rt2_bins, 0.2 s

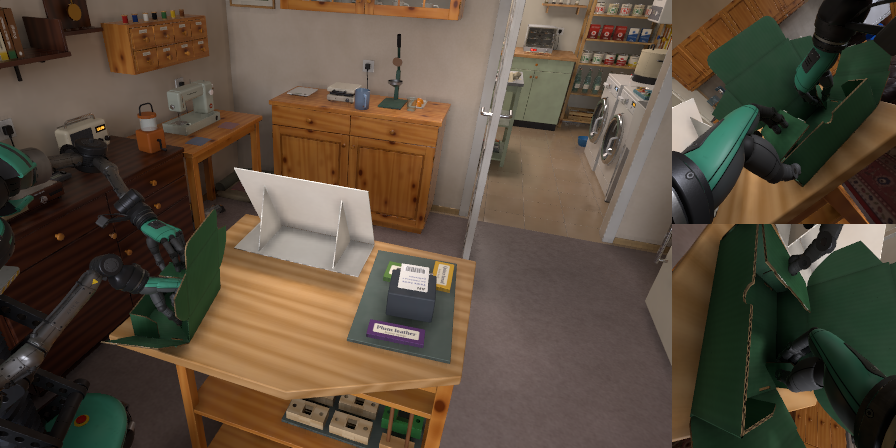R 539 -85 38, 33 -32 -89, 72 69 2, 0, tips 14 40 124, 23 54 125, 6 51 125, -10 43 56, -22 42 51. L 489 82 78, 28 -32 -91, -73 54 -41, 61, tips 15 -9 124, 24 -87 125, 6 -84 125, -10 -41 66, -21 -40 59. Base. Camera 801 -950 791, 11 86 -49, 99 -11 3

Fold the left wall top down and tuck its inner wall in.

0 128 128 128 128 128 128 255 128 128 128 128 128 128 128 128 128 128 128 128 128 128 128 130 128 127 138 137 126 95 128 128 128 128 129 128 128 128 128 128 128 128 128 128 128 128 128 128
